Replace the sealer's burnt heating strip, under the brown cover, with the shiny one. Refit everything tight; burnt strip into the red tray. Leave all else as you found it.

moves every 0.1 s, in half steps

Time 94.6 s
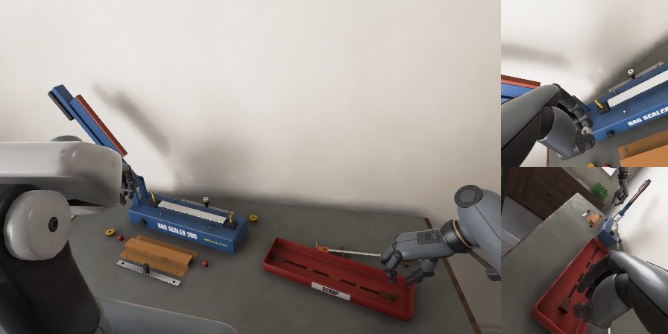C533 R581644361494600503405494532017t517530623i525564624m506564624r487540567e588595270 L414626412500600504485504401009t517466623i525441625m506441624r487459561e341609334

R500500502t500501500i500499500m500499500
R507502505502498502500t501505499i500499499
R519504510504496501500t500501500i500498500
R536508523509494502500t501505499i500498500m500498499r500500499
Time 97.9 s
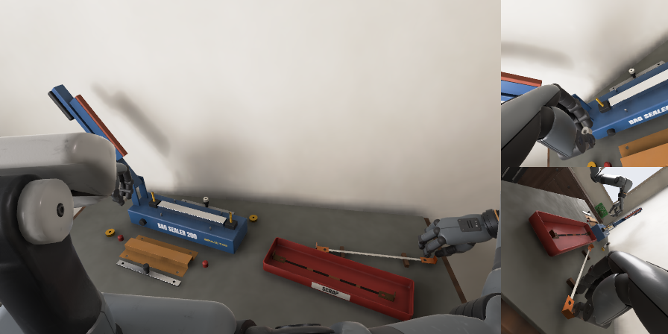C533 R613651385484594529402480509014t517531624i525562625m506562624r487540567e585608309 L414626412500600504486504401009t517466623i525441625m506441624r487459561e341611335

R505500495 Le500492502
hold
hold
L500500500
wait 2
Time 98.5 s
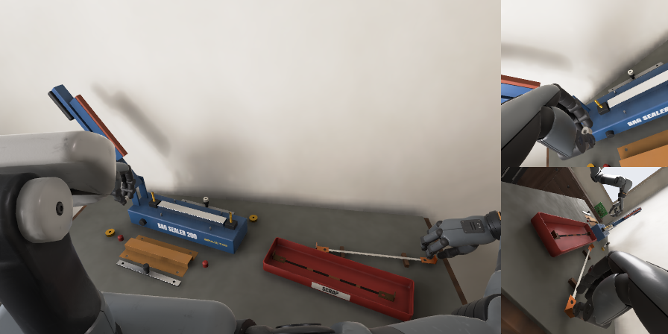C533 R613651384484594529402480509014t517531624i525562625m506562624r487540567e585608309 L414626412500600504485504401009t517466623i525441625m506441624r487459561e341611335

R505502503t500502500i500498500m500498500
R512502506t500503499m500499499
R514504507t501509498i500495499m500496499r500500498
R512506508t500501500i500499500m500499500r500500501
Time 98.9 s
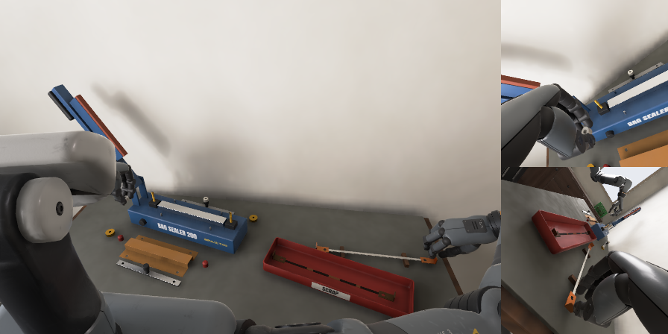C533 R615652385483594530402480509009t517535623i525559625m506560624r487540566e584608313 L414626412500600504485504401009t517466623i525441625m506441624r487459561e341611335

R507512505t500507498i500496498m500497499r500500499
R502518502t499497501i500501500m500500501r500500501
R500524500t500503499i500498499m500499499
R500522500t501508498i500496499m500496499r500500497
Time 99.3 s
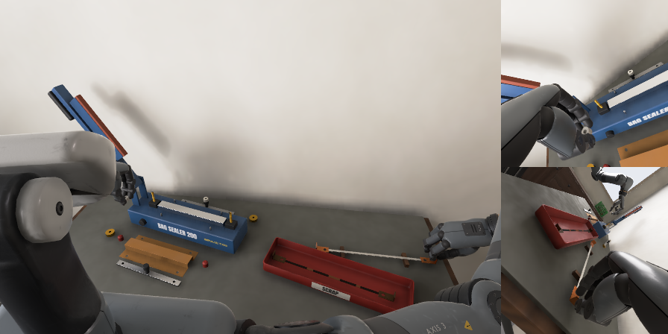C533 R616656386483594530402480509005t517537623i524558624m506559624r487540566e583609317 L414626412500600504485504401009t517466623i525441625m506441624r487459561e341611335

R500512500t500497501i500502501m500501501r500500501
Rt500501500i500501500m500499500r500500499
R500500498t499493502i500503501m500503501r500500502
Rt500499501i500499500m500498500
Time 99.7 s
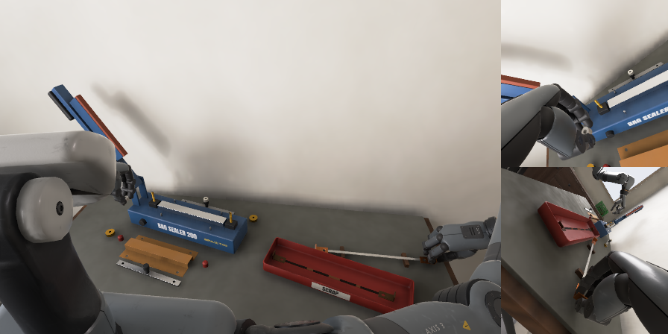C533 R616657385483594530402480509003t517538623i524558624m506558624r487540566e583610317 L414626412500600504485504401009t517466623i525441625m506441624r487459561e341611335

Rt500502501i500498501m500497501
Ri500496500
Rt500505500i500496500m500495500
R500498500i500496500m500498500
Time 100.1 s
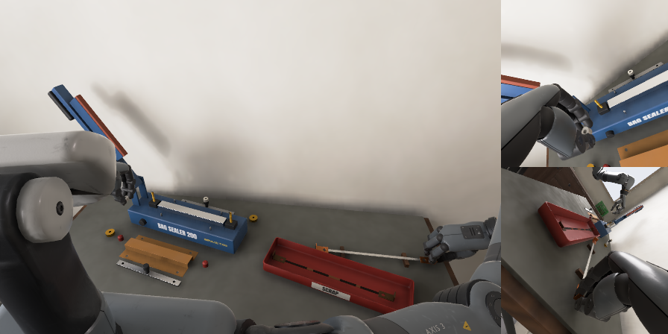C533 R616657385484594530402480509000t517539624i524556625m506555625r487540567e583610317 L414626412500600504485504401009t517466623i525441625m506441624r487459561e341611335

R502492500501500506500t501507497i500497498m500497498r500500499
R502482500502500510500t502514494i500494497m500495496r500500497
R493470504502500508500t502519492i499492496m500492495
R482456504t502517493r500500497
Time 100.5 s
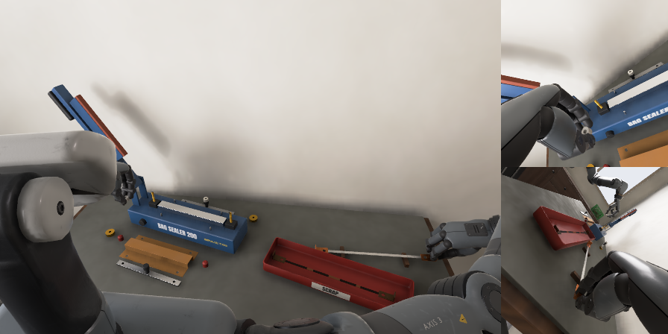C533 R616654386479593531404475509000t517542623i524555624m506553623r487540564e582608319 L414626412500600504485504401009t517466623i525441625m506441624r487459561e341611335

R476442501i499490496r500500497
R474436502t501511495i499490496m500497499r500500497
R478450503t501513495i499489496r500500497
R486468503t501514494i499488495m500497499r500500497
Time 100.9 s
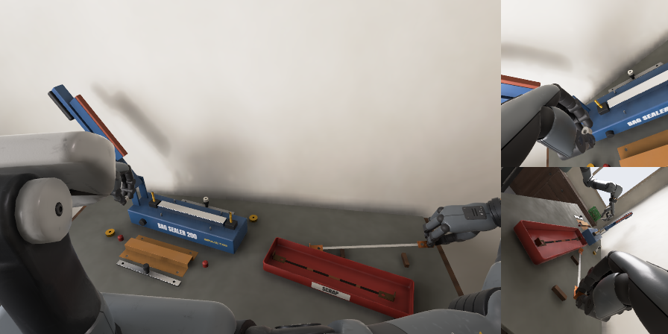C533 R611642386479593530403476509000t517543622i524556625m506551623r487540561e585606311 L414626412500600504485504401009t517466623i525441625m506441624r487459561e341611335

R494486501
Rr500501497
R500500500500498502500
hold
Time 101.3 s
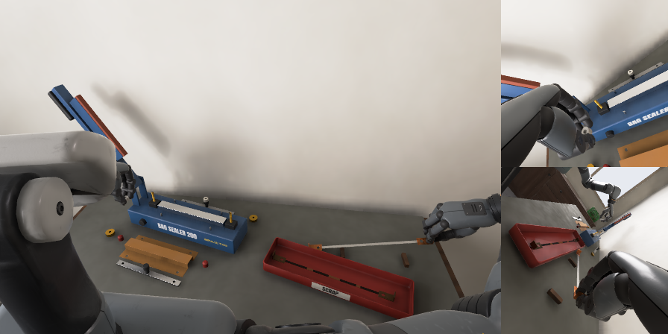C533 R610640386479593530404475509000t517543622i524556625m506551623r487541557e585606311 L414626412500600504485504401009t517466623i525441625m506441624r487459561e341611335

Ri499487495r500501499
R500500498500502500500
R498496498500512502500e505492468
R496490499501524504500
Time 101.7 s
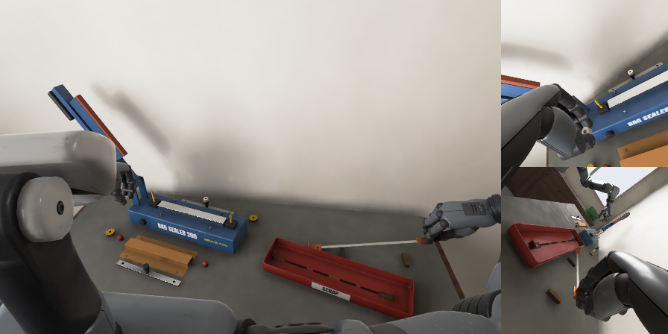C533 R610640387479593531404474512000t517543622i524556625m506551623r487542557e586605308 L414626412500600504485504401009t517466623i525441625m506441624r487459561e341611335

R491482498503528505500
R487476499504526507500
R484468502505522511500t501512495i499489495m500498499r500501500
R480462504505518513500
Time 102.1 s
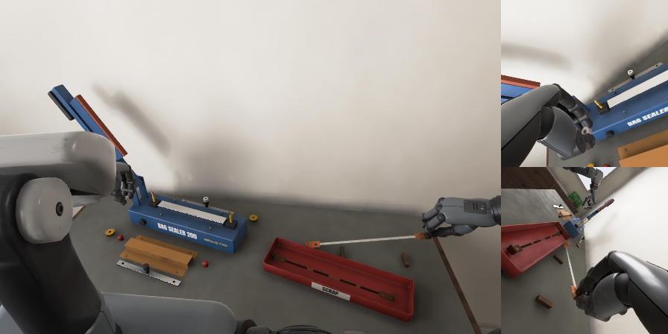C533 R607635387481591537410469530000t517543622i524555624m506551623r486542557e588602296 L414626412500600504485504401009t517466623i525441625m506441624r487459561e341611335

R480466502505514513500
R484472502505510511500m500495498e500504471
R492484500503506505500e498514484
Rt503509497i499492497m500497498
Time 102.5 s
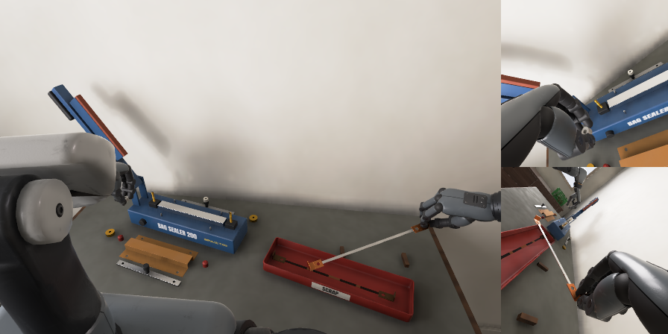C533 R604629387478588541415462536000t516543622i524554624m506550623r486543557e588602291 L414626412500600504485504401009t517466623i525441625m506441624r487459561e341610335

Rt503508498i499493498m500498499
hold
hold
Ri499491497m500497499e499526506
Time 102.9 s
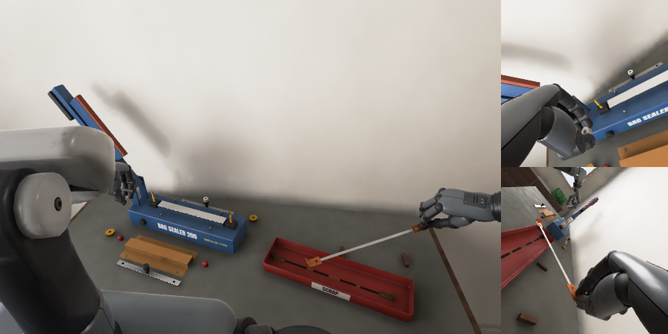C533 R604629387478588541415462536000t516543623i524555624m506551623r486543557e588602291 L414626412500600504485504401009t517466623i525441625m506441624r487459561e341610335

Re496550511
R500500502e491562516
Rt503510496m500497498e488560521
R498500500e485560526
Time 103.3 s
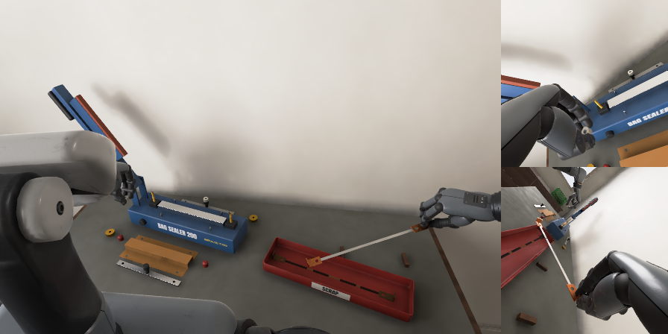C533 R604629387478588541415462536000t516543623i524554625m506550623r486543557e586614294 L414626412500600504485504401009t517466623i525441625m506441624r487459561e341611335

Re482556531
Re487536525
hold
hold
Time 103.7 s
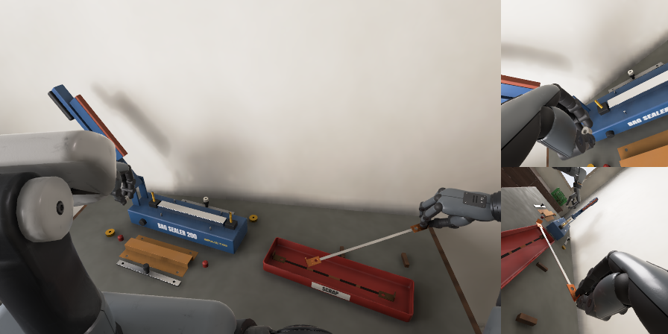C533 R604629387478588541415462536000t516543622i524554625m506550623r486543557e584622299 L414626412500600504485504401009t517466623i525441625m506441624r487459561e341611335

hold
R486498503500502500500
R470498505498506502500
R444496508497510503500
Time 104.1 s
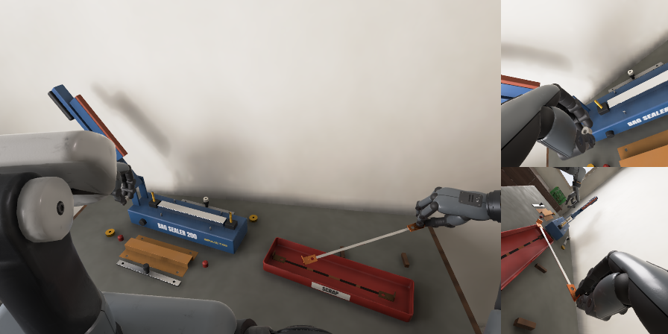C533 R601629388478589541416462538000t516543622i524554625m506550623r486543557e583623297 L414626412500600504485504401009t517466623i525441625m506441624r487459561e341611335

R421494512497512503500
R403492516497514503500
R395490517495516505500i499490496
R393490518493518506500t504512496i499489495m500495498
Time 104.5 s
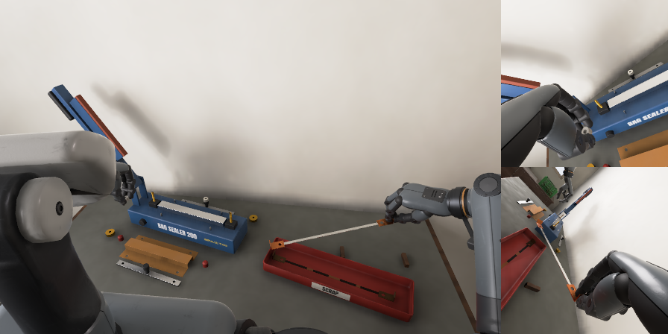C533 R582627391481590540421462548000t516543622i524554625m506550623r486543557e581630290 L414626412500600504485504401009t517466623i525441625m506441624r487459561e341611335

R391492516495518505500t504514495i499488495
R391492516495518505500t504515494m500494497e497506476
R391490516495518505500i499488495e501496485
R391490518495516505500e505490495
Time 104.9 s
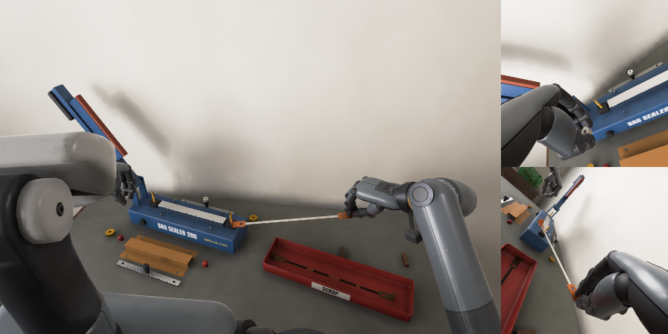C533 R558625394484591538430462560000t516543623i524554624m506549623r486543557e580631285 L414626412500600504485504401009t517466623i525441625m506441624r487459561e341611335

R391492518495516505500
R391492518495518505500
R393492516495518505500
R393490516495518505500
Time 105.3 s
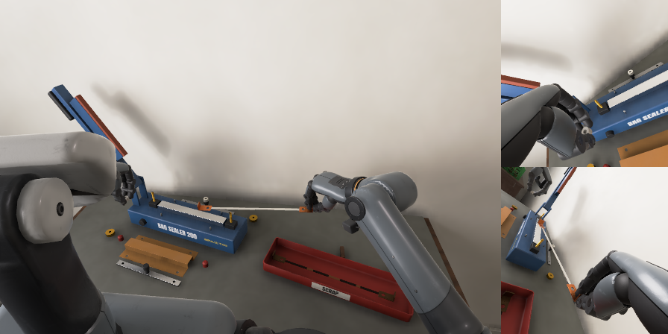C533 R535624398486592535439463571000t516543623i524554624m506549623r486543557e582626288 L414626412500600504485504401009t517466623i525441625m506441624r487459561e341611335

R393490518495518503500
R392492520495518503500
R392492520495516505500e497486585
R394492520495518505500e484500600
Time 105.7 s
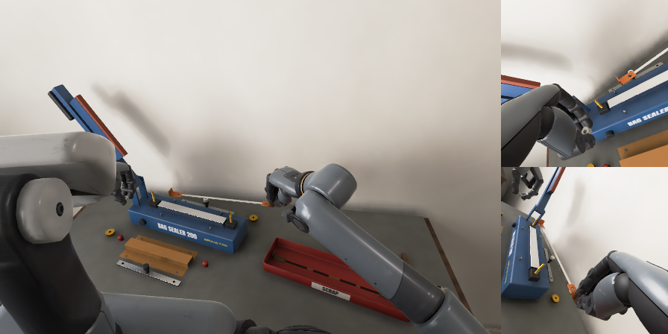C533 R511622401487594533450465579000t516543623i524554624m506549623r486543557e584620302 L414626412500600504485504401009t517466623i525441625m506441624r487459561e341611335

R398494519495518503500e471510609
R411506516497514503500
R431520511497510503500
R464528506498506502500
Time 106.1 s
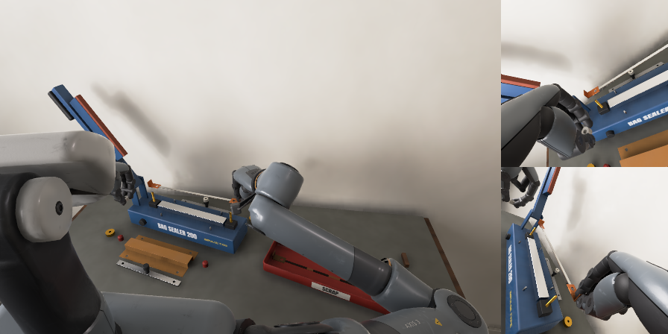C533 R492624404489595531460468586000t516543623i524554624m506549623r486543557e577623322 L414626412500600504485504401009t517466623i525441625m506441624r487459561e341611335

R490528500t504512496i499488495m500496498
R502518500t504509497i499490496m500497499
R502506500
hold
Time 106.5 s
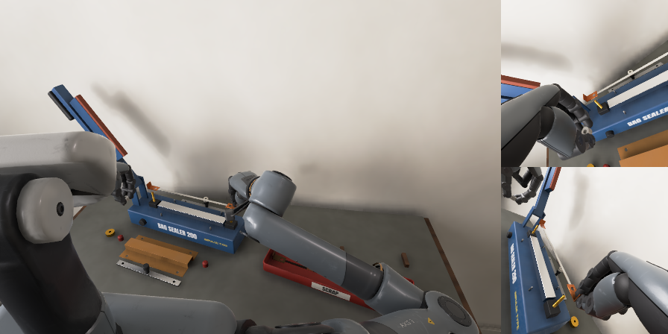C533 R491628404489594531461467586000t517543623i524554624m506549623r486543557e576625322 L414626412500600504485504401009t517466623i525441625m506441624r487459561e341611335

R500500500
hold
R502502502500492502500
R503502503503486503500
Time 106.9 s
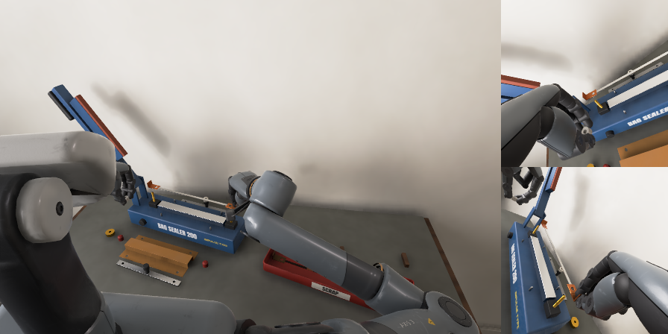C533 R491628404488594531459467585000t517542623i524554624m506549623r486543557e576625321 L414626412501600504485504401009t517466623i525441625m506441624r487459561e341611335

R500502502503488503500
hold
hold
hold
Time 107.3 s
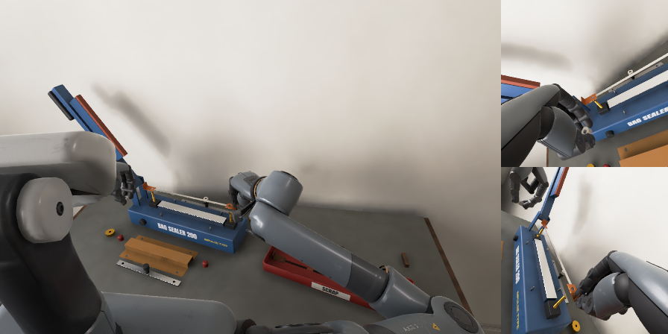C533 R491628405485594531455465582000t517542623i524554624m506549623r486543557e577625319 L414626412500600504485504401009t517466623i525441625m506441624r487459561e341611335

R500506500
R500510500
R500512500
R500514500
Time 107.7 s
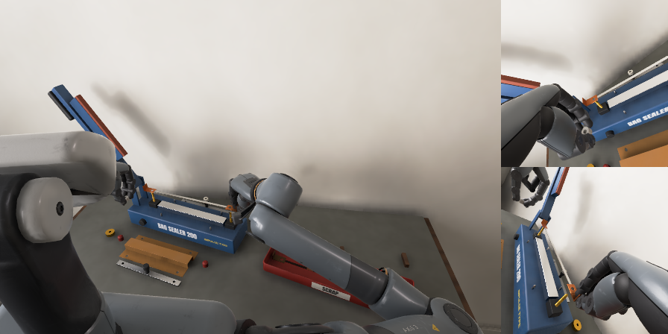C533 R491630405485594531455466582000t517542623i524554624m506549623r486543557e577626319 L414626412500600504485504401009t517466623i525441625m506441624r487459561e341611335

R500514500
R500510500
R500508500
R500506498
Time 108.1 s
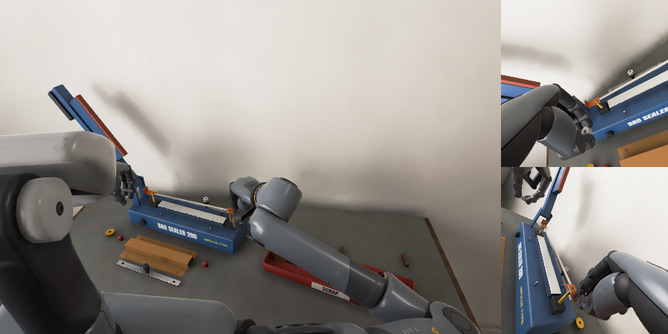C533 R491632405485594531455465582000t517542623i524554624m506549623r486543557e576627318 L414626412500600504485504401009t517466623i525441625m506441624r487459561e341611335

hold
hold
R500506500
R502510500500500502500
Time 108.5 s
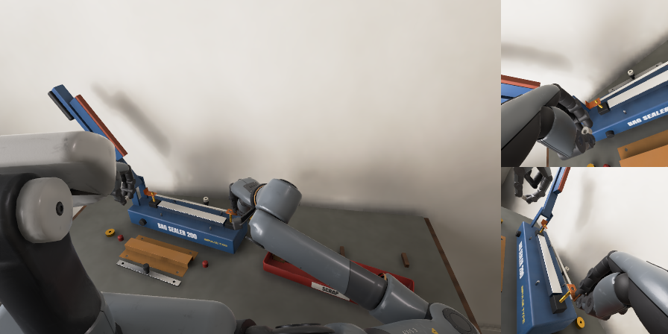C533 R491633405485594531455465582000t517542623i524554624m506549623r486543557e576628317 L414626412500600504485504401009t517466623i525441625m506441624r487459561e341611335

R502512500
R500510500
R500508500
hold
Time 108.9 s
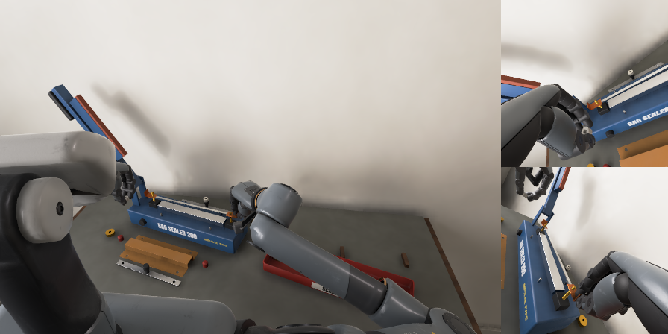C533 R491635405484594531455465582000t517542623i524554624m506549623r486543557e576629316 L414626412500600504485504401009t517466623i525441625m506441624r487459561e341611335

R500500500
hold
R500500498
R500506498
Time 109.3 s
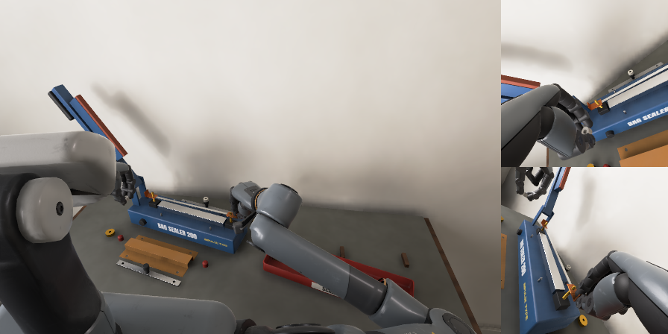C533 R491635404484594531455465582000t517543623i524554624m506549623r486543557e576629316 L414626412500600504485504401009t517466623i525441625m506441624r487459561e341611335

R500514500500500502500
R500524500
R502526500498500502500
R502524500498500502500
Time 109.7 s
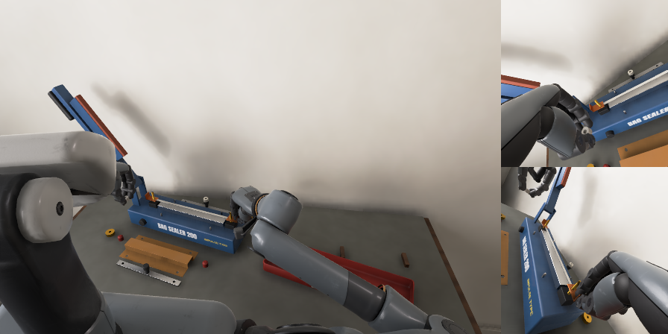C533 R491640404483594531456465583000t517542623i524554624m506549623r486543557e576631314 L414626412500600504485504401009t517466623i525441625m506441624r487459561e341611335

R500518500
R500510500500500502500
hold
hold
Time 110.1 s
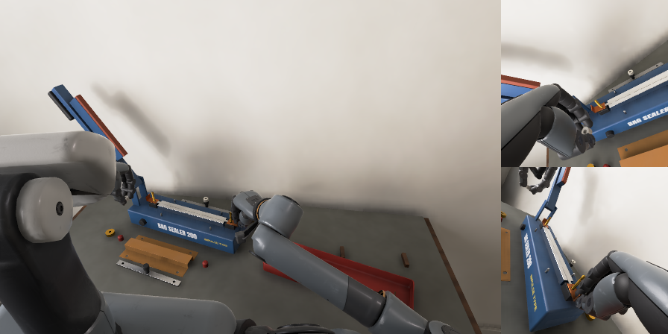C533 R491643404482593531456464583000t517542623i524554624m506549623r486543557e576633312 L414626412500600504485504401009t517466623i525441625m506441624r487459561e341611335

hold
Rt502505499i500495498m500499499
Rt501500500i500499500m500499500
Rt500499500i500501500m500501500
Rt500498500i500502500m500502500
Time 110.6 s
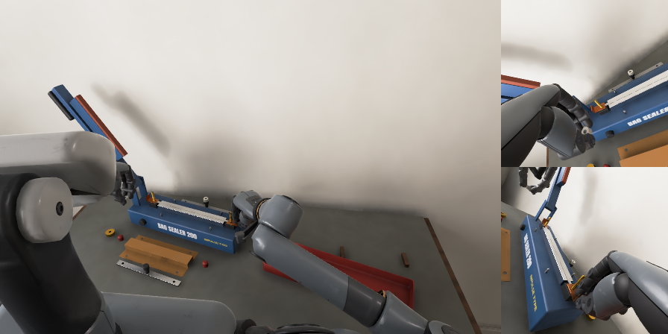C533 R491642404482593531456464583000t517541623i524555625m506550623r486543557e576633312 L414626412500600504485504401009t517466623i525441625m506441624r487459561e341611335

Rt500498500i500502500m500503500
Rt500497500i500502500m500504500
Rt500496500i500503499m500505500
Rt500497500i500503499m500505500
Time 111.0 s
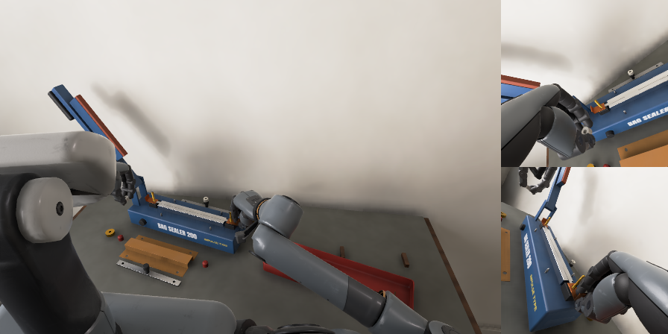C533 R491642404482593531457464583002t517538623i524558624m506554623r486543557e576633312 L414626412500600504485504401009t517466623i525441625m506441624r487459561e341611335

hold
Ri500504500
R498494498m500502501
R496482499m500501501
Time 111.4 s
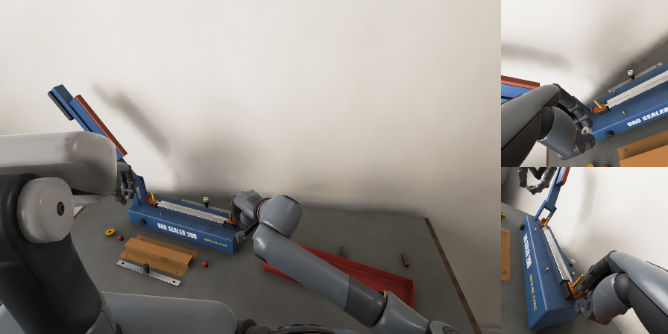C533 R492642404482593531457464583005t517537623i525560624m506557623r486543557e576632312 L415626412500600504485504401009t517466623i525441625m506441624r487459561e341611335

R496462501t500493500i501509501m500510501r500498504
R495440503t500489500i501514501m500515501r500499505
R482446522495500497500i501509501m500512501r500499505
R461478554488500492500i500502500m500504500r500499506
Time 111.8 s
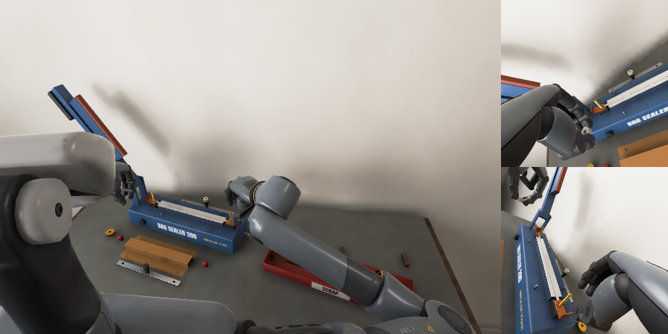C533 R489632408483594528456467584027t517527623i526571625m506570624r487542562e575628319 L414626412500600504485504401009t517466623i525441625m506441624r487459561e341611335

R444504578486500491500i500497500m500499500
R437512586485500489500r500499504
R436514582483500489500
R438512582484500491500
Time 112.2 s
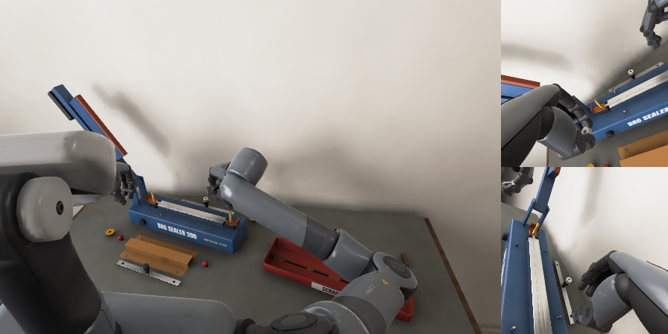C533 R475635425490598516454482587026t517526623i525568625m506568624r487540566e561625342 L414626412500600504485504401009t517466623i525441625m506441624r487459561e341611335

R440516581486500491500
R441520583485502489500
R448530571488502490500
R464548549493500495500
